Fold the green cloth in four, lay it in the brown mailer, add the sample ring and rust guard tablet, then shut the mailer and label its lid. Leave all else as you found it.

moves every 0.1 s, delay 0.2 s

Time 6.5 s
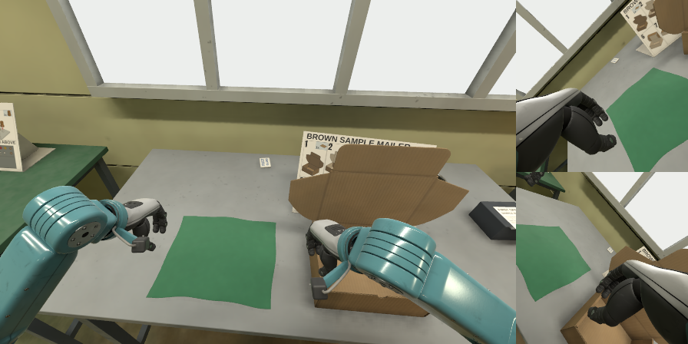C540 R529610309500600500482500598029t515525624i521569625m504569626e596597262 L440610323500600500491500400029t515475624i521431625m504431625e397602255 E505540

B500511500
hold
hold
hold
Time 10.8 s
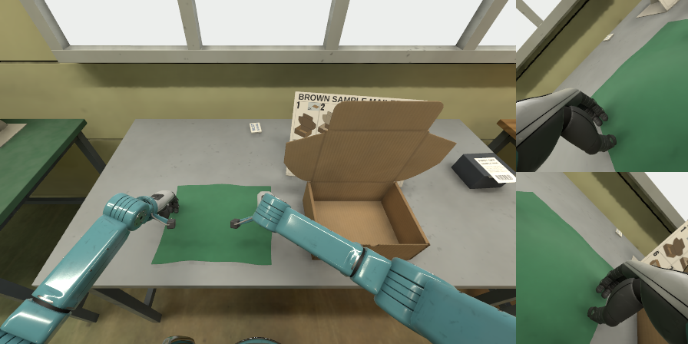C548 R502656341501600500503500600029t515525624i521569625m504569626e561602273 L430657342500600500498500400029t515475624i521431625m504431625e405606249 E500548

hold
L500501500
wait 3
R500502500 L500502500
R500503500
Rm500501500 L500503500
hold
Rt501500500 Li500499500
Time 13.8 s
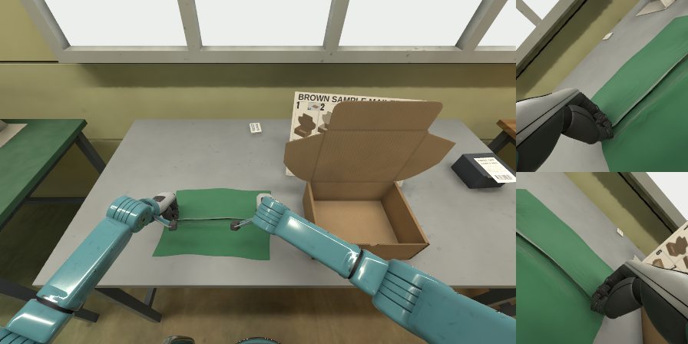C548 R502659341500600500503500600000t515537624i521550625m504550625e560603273 L430658342500600501498501400000t515463626i522449626m504449626e406606249 E500548

Lt505463481i498524488m501511494
R502505500 Lt504464482
hold
hold
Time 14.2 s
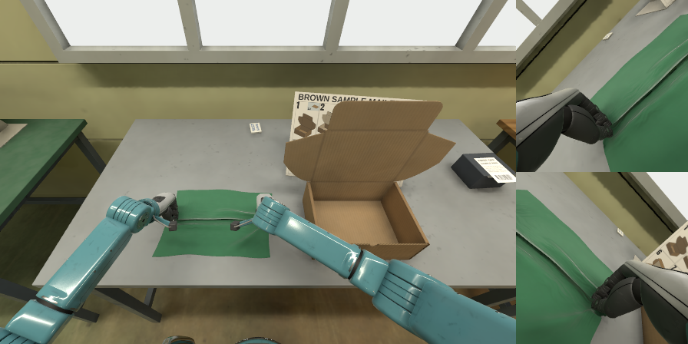C548 R502659341500600500503500600000t515539624i521549625m505548624e560603273 L430658342500600501498501400000t516461625i521448626m505452624e406606249 E500548

Lm500503499
R502503500 L499503500499500500500i497526487
R502496500 L499496500
R503489501 L499489500
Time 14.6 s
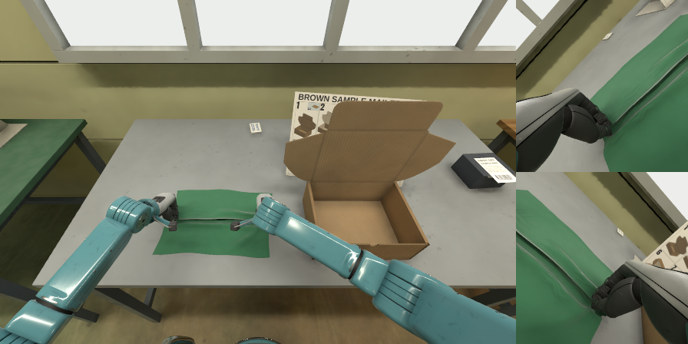C548 R502659341500600500503500600000t515539624i521549625m505548624e560603273 L430658342500600501498501400000t515459624i521448626m505457621e406606249 E500548

R502483501 L499483500
R501483500500499499500 L500484500499500500500
R501490500 L499490500
R501497501499500500500
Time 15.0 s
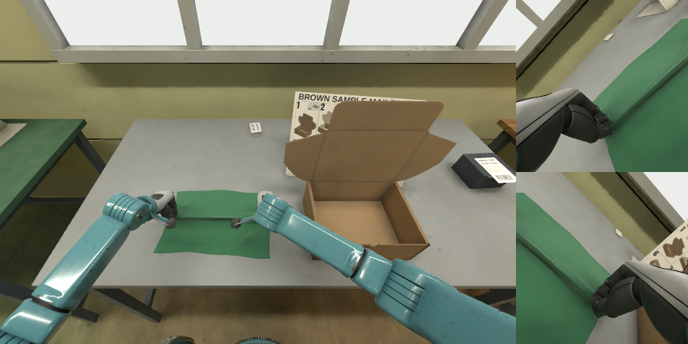C548 R503655341500600500503500600000t515539624i522549625m505548624e561603272 L430655342500600500498500400000t515458624i522448626m504458621e405605249 E500548

hold
hold
L500501500
Rt504526487i497483491m500494496 Lt504473487i497521490m500499500
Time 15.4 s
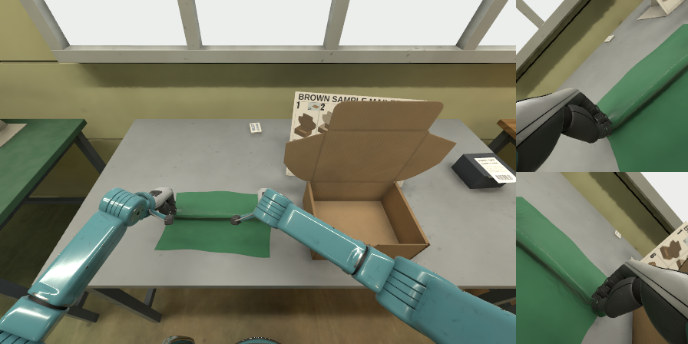C548 R503652341500600499502501600000t515539624i522549625m505548624e562602273 L430652342500600499498499400000t515458624i522448626m504458621e404605250 E500548

Rt502508495i499502499m500507499 Lt501493496i499503498m500488503
Rt500490500i499515501m500519502 Lt500513500i499488499m499477504
Rt500485501i500519500m500516501 Lt500519501i499484500m499477504
Rt500482502i499518499m500515501 Lt501520501i499482499m500483502
Rt500491501i500509500m500507500 L500500500t500510500i500491499
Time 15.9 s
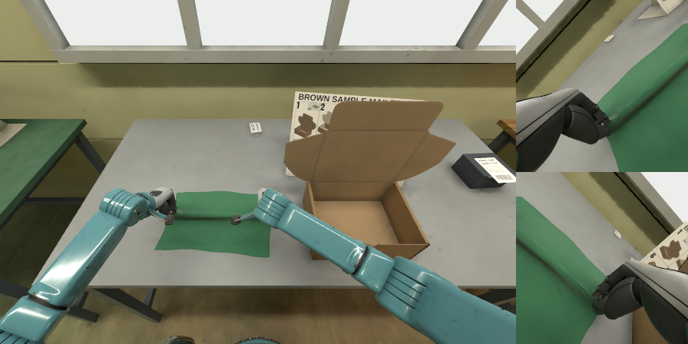C548 R503652341500600499502501600000t515540622i521554626m504555624e562602273 L430652342500600499498499400000t515459623i522445626m504448623e404605250 E500548

Ri500502500m500503500 Lt500502499i500498499
Lt500499500
hold
hold
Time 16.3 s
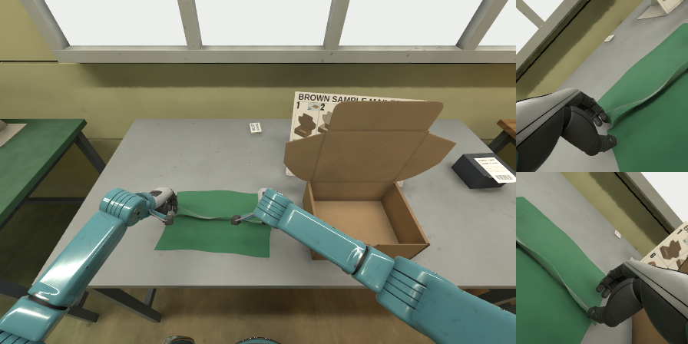C548 R503652341500600499502501600030t515524624i521570625m504569625e562602273 L430652342500600499498499400031t515476624i521430625m504431625e404605250 E500548

hold
hold
R500509500 L500508500
R500516500 L500516500
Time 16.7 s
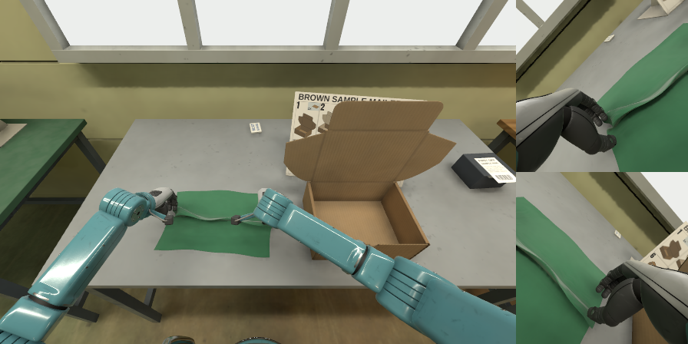C548 R503652341500600499502501600030t515524624i522569625m504569625e562602273 L430652342500600499498499400030t515476624i521431625m504431625e404605250 E500548

R500518499 L500518499
R499514499 L500514499
R499510500 L501510500
R500508500 L501508500
